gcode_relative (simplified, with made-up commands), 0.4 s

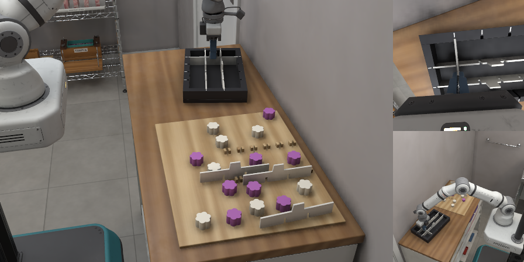R 647 290 52, 0 0 -100, -20 -98 0, 3. Base. Camera 325 -1080 723, 15 80 -57, 98 -19 -1

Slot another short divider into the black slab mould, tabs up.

G91 G1 X0.0 Y0.0 Z0.0 A0.0 B0.0 C0.0 S23.3
